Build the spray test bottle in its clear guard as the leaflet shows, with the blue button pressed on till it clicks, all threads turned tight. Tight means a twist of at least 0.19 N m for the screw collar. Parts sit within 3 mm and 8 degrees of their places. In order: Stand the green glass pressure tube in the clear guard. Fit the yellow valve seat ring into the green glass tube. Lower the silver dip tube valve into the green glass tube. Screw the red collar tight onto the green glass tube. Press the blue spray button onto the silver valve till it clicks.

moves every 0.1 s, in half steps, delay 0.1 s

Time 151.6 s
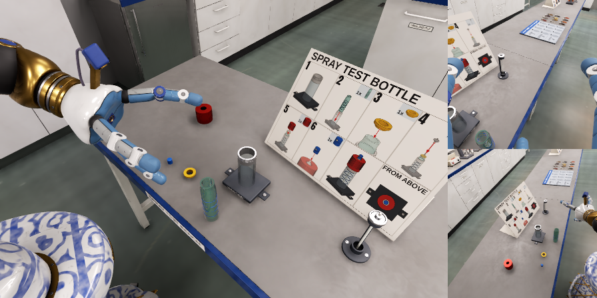C545 R481570316589538475459541419142t500418647i571541647m429541647e391510267

hold
Rt500506500i495497500m505497500
R500504498502502502500t500512500i490494500m510494500
R500504498504504501500i490494500m510494500
Rt500509499i491495499m509495499
Rt500506500i491495500m509495500
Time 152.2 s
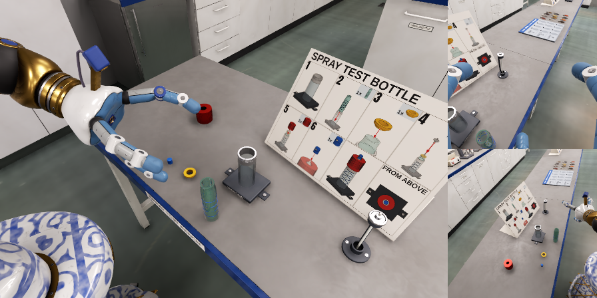C545 R481570316588539474458543420124t500430647i561535647m439535647e391510268

Rt500505500i490495500m510495500
Rt500506500i490494500m510494500
Rt500507500i490494500m510494500
Rt500508500i490494500m510494500
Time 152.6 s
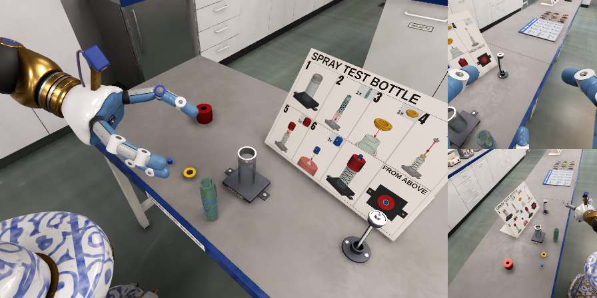C545 R481570316588539474457543420102t500437647i549529647m451529647e391510268

Rt500508500i490494500m510494500
Rt500508500i490494500m510494500
Rt500508500i491495500m509495500
R500504498504502501500t500509500i496497500m504497500
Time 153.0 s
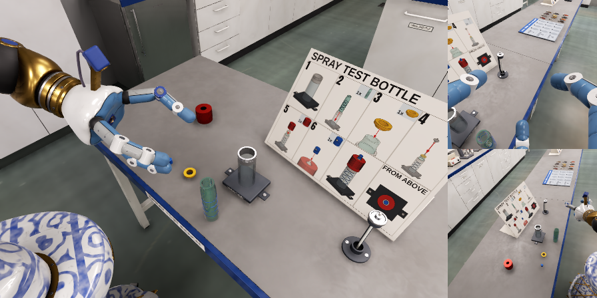C545 R481570316588539474457543420078t500447647i538522647m462522647e391510268

R499516494516512507500t500509500i496498500m504498500
R498534488533528514500t500511500
R496554487552546519500t500506499i489494497m511494497e503494530
R490568490571564522500t500501500i499499500m501499500e505492540
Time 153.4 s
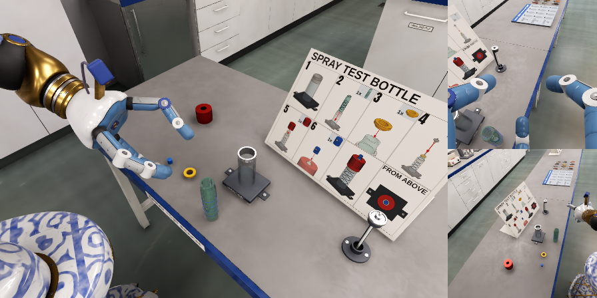C545 R480575314581550470445551435064t500458647i534519647m466519647e392510269

R484574501585582523500t500501500i499499500m501499500e512492545
R482574515593598522500t500503500i504502501m496502501e520494545
R486566535597610521500t500503500e527496546
R495550552595616520500e530496541
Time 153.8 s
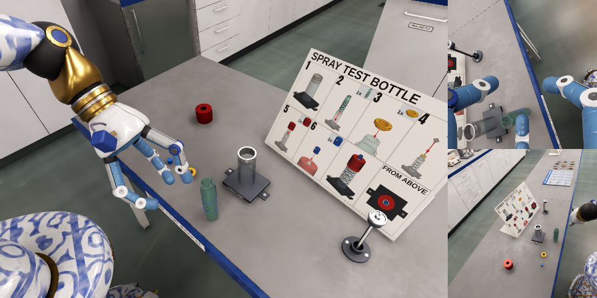C545 R476592316551581470419557516058t500461646i531518646m469518646e394508278

R511534561591616518500i501501500e535498536
R525518563580610516500e536500528
R535504557568598514500e532500523
R536496544555580511500
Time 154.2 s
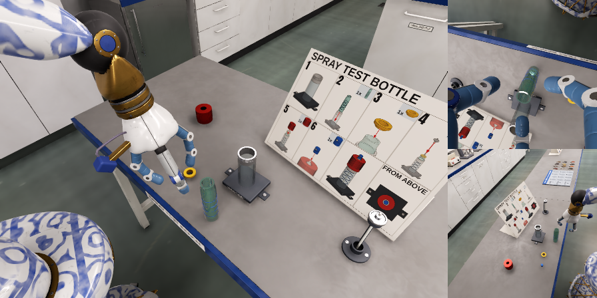C545 R478599329524597496463513592060t500462646i533519646m468519646e401508286

R532494529540556507500
R519496515523530504500
R507498507509512503500
hold
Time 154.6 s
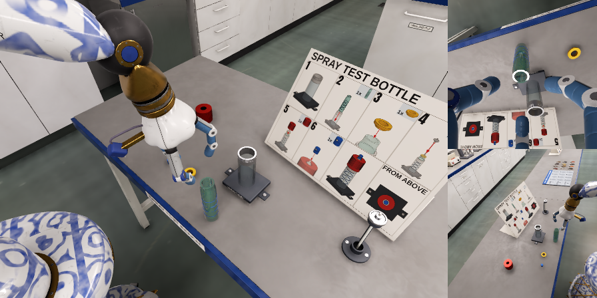C545 R484598335520597512497489599060t500462646i533519646m468519646e406508288

hold
hold
R509520503t500504500i497498500m503498500
R518542507t500504499i495497499m505497499
R526560510498500502500t500516495i480489493m520489493
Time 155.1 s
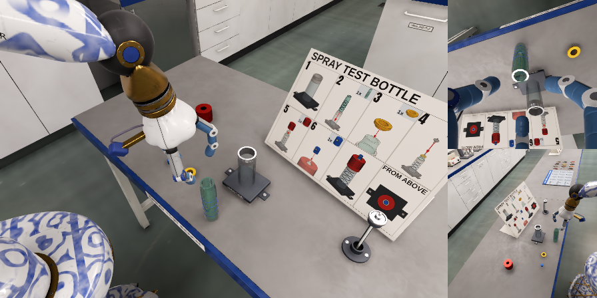C545 R484599335520597512498488599059t500462646i532519646m468518646e407508289

R524566510t500503500i497498500m503499500
R516564507t500502501i500500501m500500501
R507558503t500507499i491495498m509495498
R502542500t500499501i503501501m497501501
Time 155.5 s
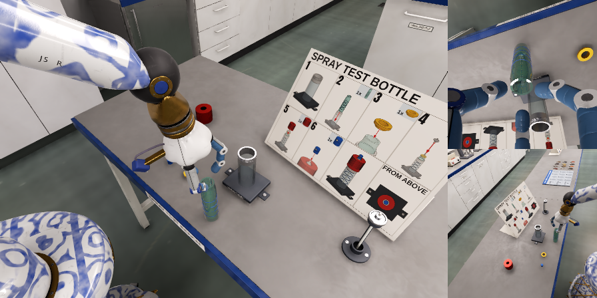C545 R489612337519598511498489599041t500470645i524514645m476514645e416510295

R500528500t500498501m497502501
Ri508504503
hold
Ri501501501
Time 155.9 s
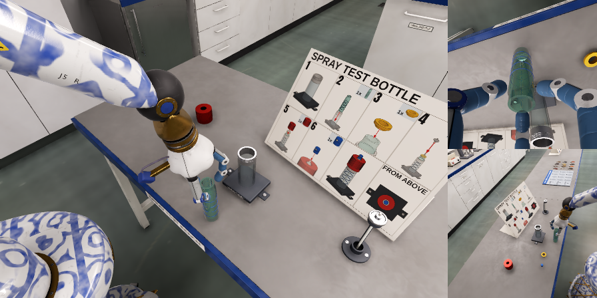C545 R489619337519598511498489599043t500470646i525514646m475515646e419511297

R500500500
Rt500502500i498499500m501499500
Ri496498499m503498500
R500502498t500506498i491495497m507496498
Rt500504500i496498500m503498500
Rt500504501i497498501m503498501
